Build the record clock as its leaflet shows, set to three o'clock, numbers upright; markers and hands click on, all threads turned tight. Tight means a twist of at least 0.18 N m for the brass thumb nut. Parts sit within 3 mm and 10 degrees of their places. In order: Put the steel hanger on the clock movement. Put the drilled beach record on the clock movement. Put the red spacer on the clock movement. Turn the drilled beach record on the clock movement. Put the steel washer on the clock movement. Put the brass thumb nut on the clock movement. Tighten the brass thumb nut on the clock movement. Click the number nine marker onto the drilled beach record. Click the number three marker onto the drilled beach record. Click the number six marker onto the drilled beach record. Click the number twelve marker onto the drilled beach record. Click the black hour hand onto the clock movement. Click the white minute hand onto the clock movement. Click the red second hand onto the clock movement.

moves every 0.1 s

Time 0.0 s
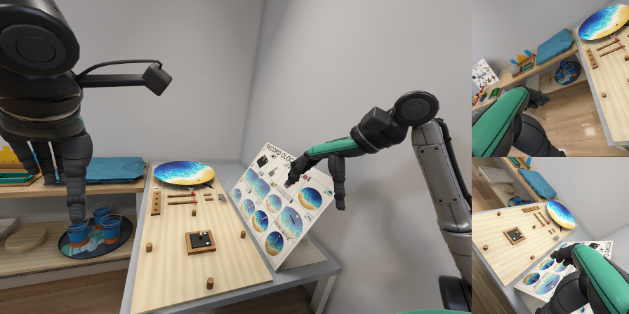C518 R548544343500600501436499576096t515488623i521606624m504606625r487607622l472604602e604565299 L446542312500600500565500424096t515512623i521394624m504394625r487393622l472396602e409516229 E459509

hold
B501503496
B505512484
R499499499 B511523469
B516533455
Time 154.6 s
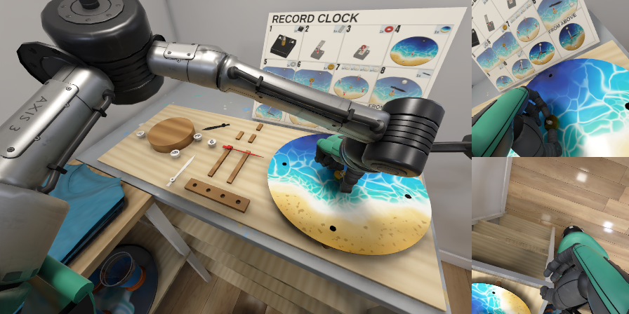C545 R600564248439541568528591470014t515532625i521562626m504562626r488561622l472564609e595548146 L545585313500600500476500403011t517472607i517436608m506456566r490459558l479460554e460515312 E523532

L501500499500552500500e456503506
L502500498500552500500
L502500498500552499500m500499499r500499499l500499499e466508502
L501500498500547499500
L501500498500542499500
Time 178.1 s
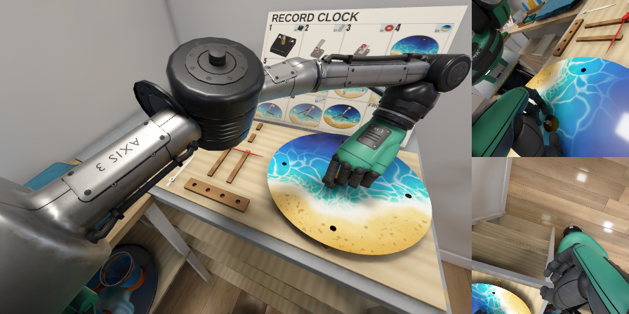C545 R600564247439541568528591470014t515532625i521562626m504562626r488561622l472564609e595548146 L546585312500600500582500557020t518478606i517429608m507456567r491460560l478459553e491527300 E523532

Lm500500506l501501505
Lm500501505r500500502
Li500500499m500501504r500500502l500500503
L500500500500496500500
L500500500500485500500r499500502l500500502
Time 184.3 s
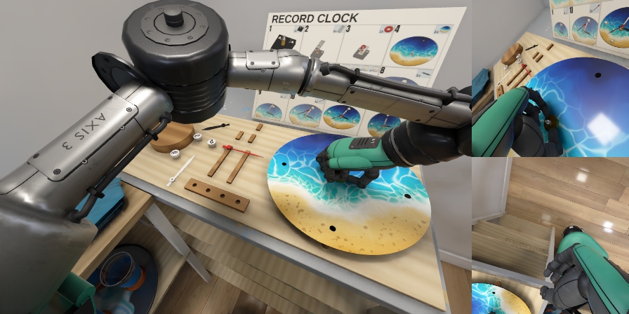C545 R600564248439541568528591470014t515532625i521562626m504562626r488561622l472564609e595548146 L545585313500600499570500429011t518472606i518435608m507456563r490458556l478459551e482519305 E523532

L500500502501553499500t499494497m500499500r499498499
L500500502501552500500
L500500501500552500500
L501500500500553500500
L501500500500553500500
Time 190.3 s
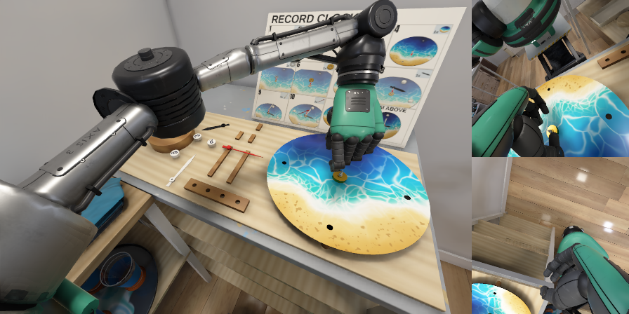C545 R600564248439541568527591470014t515532625i521562626m504562626r488561622l472564609e595548146 L539573316500600501524499597020t517478607i517428608m507456574r490460566l479461559e472529311 E523532

L452500528499485500500e448503515
L451499528499485500500e449501510
L452500527500486500500e452502506
L452500527500486501500e455502502
L452500528499486501500e459501499
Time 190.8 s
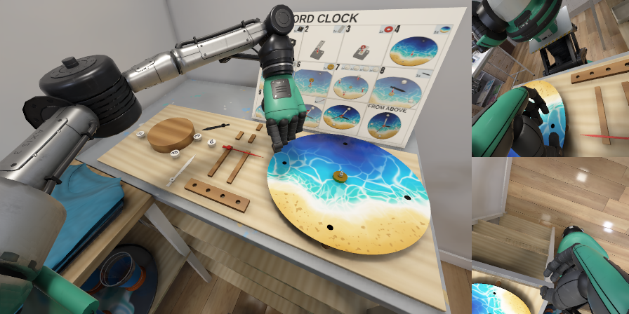C545 R600565248439541568527591470014t515532625i521562626m504562626r488561622l472564609e595548146 L513573331500600501496500600020t517478607i517428608m507456574r490460566l479461559e445530316 E523532

L452500528499486500500e461501497
L452500527500486500500e463501495
L453500527500486501500e469501494
L455502526500486501500e473501493
L458507524500488501500e476503492
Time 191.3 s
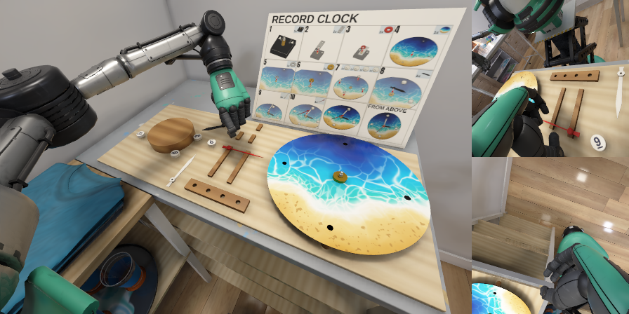C545 R600565248439541568528591470014t515532625i521562626m504562626r488561622l472564609e595548146 L487573346500600500469500595020t517478607i517428608m507456574r490460566l479461559e426531314 E523532

L467513518500491500500e483504495
L479517512500493500500
L488517508501496501500
L492516505501497501500
L496509502
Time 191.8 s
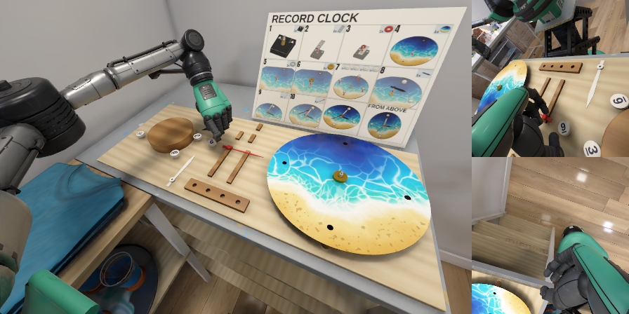C545 R600564248439541568528591470014t515532625i521562626m504562626r488561622l472564609e595548146 L475582353500600500457500591020t517478607i517428608m507456574r490460566l479461559e420534312 E523532

L498503500
L500500500
hold
L500500500
L498506500
L495512499
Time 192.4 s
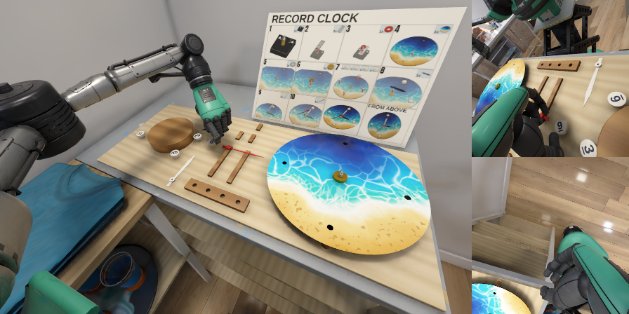C545 R600564248439541568528591470014t515532625i521562626m504562626r488561622l472564609e595548146 L475584353500600500458500591020t517478607i517428608m507456574r490460566l479461559e419535312 E523532

L495513499
L497512500
L499511500
L500509500
L500505500
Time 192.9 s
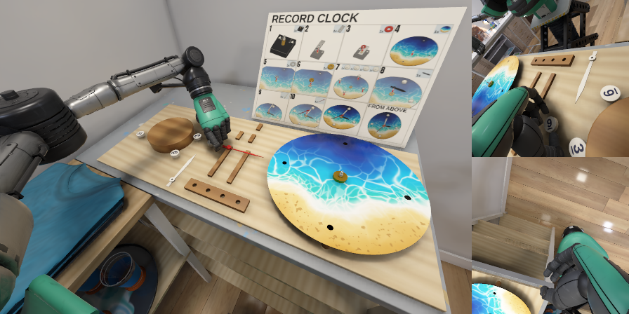C545 R600564248439541568528591470014t515532625i521562626m504562626r488561622l472564609e595548146 L474590353500600500458500591020t517478607i517428608m507456574r490460566l479461559e419537311 E523532

hold
hold
Lt500497500i501503500
Lt500495500i501505500
hold
Li500505500
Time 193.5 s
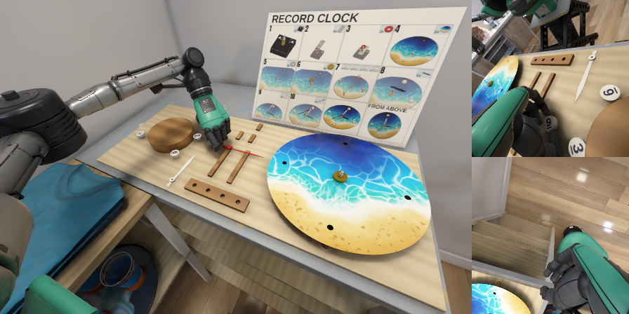C545 R600564248439541568528591470014t515532625i521562626m504562626r488561622l472564609e595548146 L474591353500600500458500591014t517473607i518433608m507456574r490460566l479461559e419537311 E523532

Li500505500
Lt500498499i500505500
Lt500501500i500501500
Lt500499499i500502499m500500499r500500499l500500499
Lt500497498m500500497r500500497l501500497
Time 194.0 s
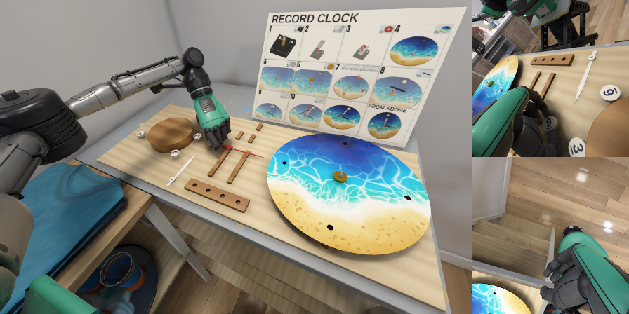C545 R600564248439541568528591470014t515532625i521562626m504562626r488561622l472564609e595548146 L474590353500600500458500591011t517473606i518437608m507456573r490460565l479461559e419537311 E523532

hold
Lt500496499i501504498m500500497r500500497l501499497
Li501505498m500500497r500500497l500500497
Lm500500497r500500497l500500498
L500498500m500500497r500500497l500500498
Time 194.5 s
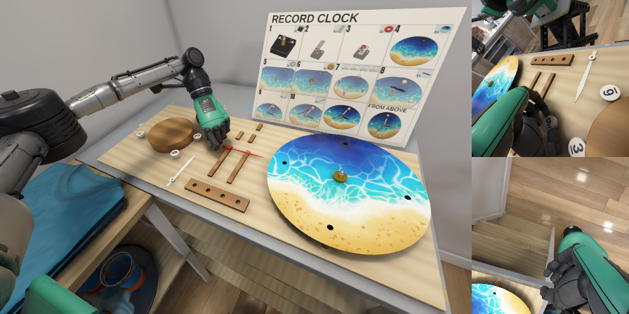C545 R600564248439541568528591470014t515532625i521562626m504562626r488561622l472564609e595548146 L474590353500600500458500591010t517471606i518436608m507456568r490460560l479461555e419537311 E523532

L500489500
L500478500m500500497r500499498l500499498
L501470499500499500500
L504467497499494500500e497487499
L513472492500479500500t500498499m500499499r500498499l500499500e485488493
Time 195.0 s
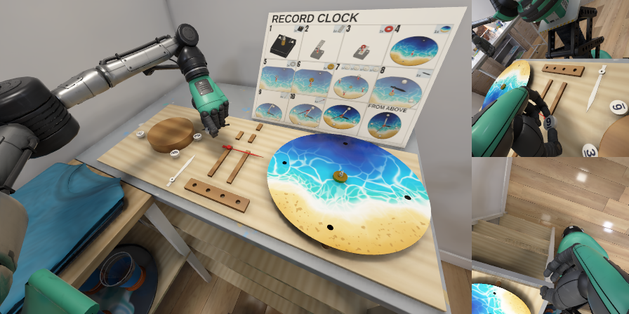C545 R600564248439541568528591470014t515532625i521562626m504562626r488561622l472564609e595548146 L475577352500600500450500587010t517471606i518436608m507456565r490459558l478460552e418533311 E523532

L523480487500464500500e474493487
L528489483499454499500e468498483
L530496482499449499500e466499480
L531499482500448499500
L531500481500450499500
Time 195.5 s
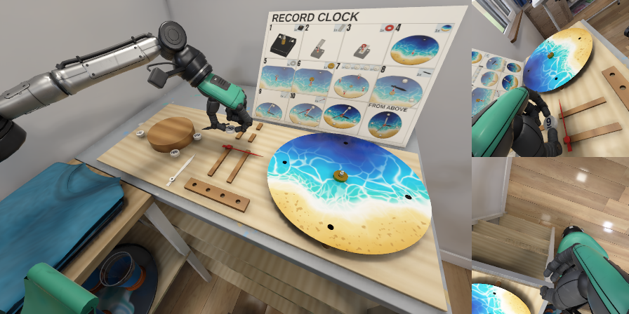C545 R600564247439541568528591470014t515532625i521562626m504562626r488561622l472564609e595548146 L489573344499600500403499525010t517471607i518436608m507455564r490458557l478459552e403531302 E523532

L529499482500454499500
L527499483500458499500
L526499484501460499500
L526500485501460499500e510488507
L526501485500460500500e522489515
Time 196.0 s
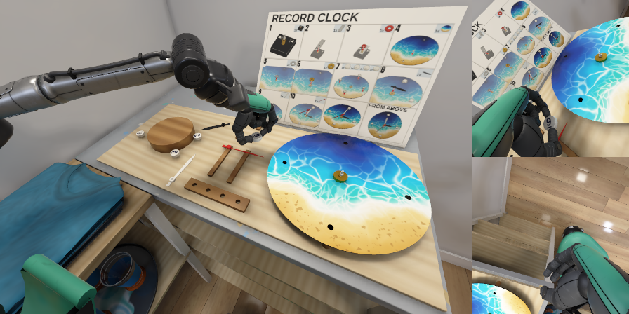C545 R600564248439541568528591470014t515532625i521562626m504562626r488561622l472564609e595548146 L505573334499600499419499441010t517471607i518436608m507455564r490458557l478459552e402527301 E523532

L526503484500458500500e535497522
L528507484501456500500e545497526
L525511486501462500500
L519515489501470500500
L513518492500478500500
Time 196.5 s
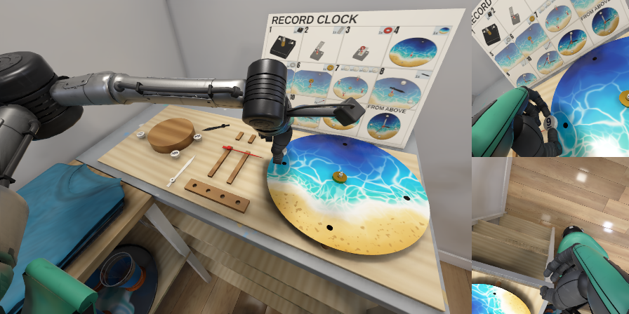C545 R600565248439541568528591470014t515532625i521562626m504562626r488561622l472564609e595548146 L517579327500600500474500403010t518471607i518436608m507455564r490458557l478459552e423526313 E523532

L509518494500485500500
L505512496500492500500
hold
hold
L500502501500500501500
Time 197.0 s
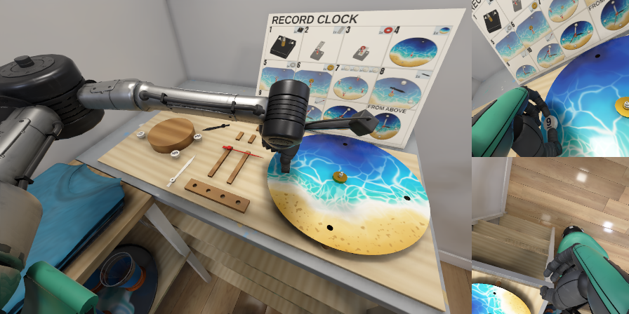C545 R600565248439541568528591470014t515532625i521562626m504562626r488561622l472564609e595548146 L519583326501600500484500401010t518471607i518436608m507455564r490458557l478459552e431528315 E523532

L500505502
L500507501
L500508500
L500505500
hold
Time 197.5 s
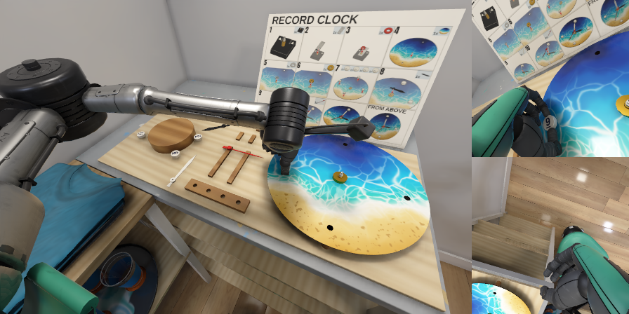C545 R600565248439541568528591470014t515532625i521562626m504562626r488561622l472564609e595548146 L519586327500600500484500401010t517471606i518436608m507455564r490458557l478459552e431529315 E523532

hold
L500500500
L500496500
L500494500
L500493500
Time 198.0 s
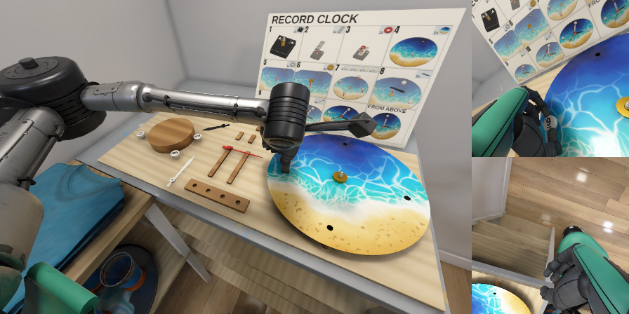C545 R600565248439541568528591470014t515532625i521562626m504562626r488561622l472564609e595548146 L519584327500600500484500401010t517471606i518436608m507455564r490458557l478459552e431529315 E523532

hold
L500498500
L500499500
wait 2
L499502499500499500500e500497500
L498505500
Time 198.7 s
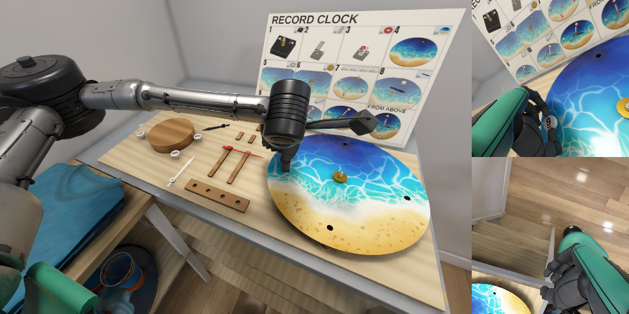C545 R600565248439541568528591470014t515532625i521562626m504562626r488561622l472564609e595548146 L519583327500600500485500401010t517471606i518436608m507455564r490458557l478459552e431528315 E523532

L499507500
L499508500
L500505500
hold
hold
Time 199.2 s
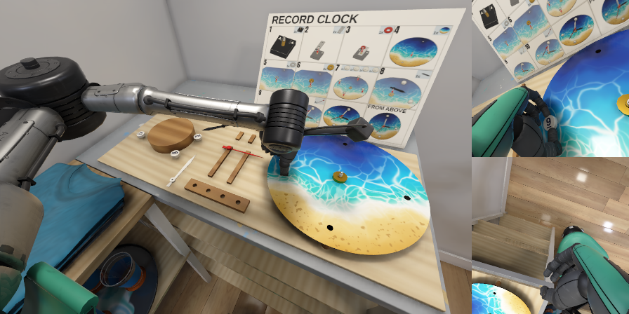C545 R600565248439541568528591470014t515532625i521562626m504562626r488561622l472564609e595548146 L519586327500600500485500401010t518471606i518436608m507455564r490458557l478459552e431529315 E523532

Lt500499500i500503499
Lt500500501i500501500
Lt500501500i500499500
Lt500502500i500498500
Lt500503499i500498500
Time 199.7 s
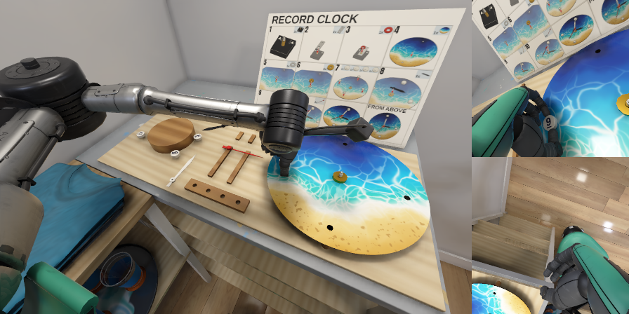C545 R600565248439541568528591470014t515532625i521562626m504562626r488561622l472564609e595548146 L519586327500600500485500401012t518472607i518435608m507455564r490458557l478459552e431529315 E523532

Li500498500
Li500497500
hold
hold
Li499499500
L500498500
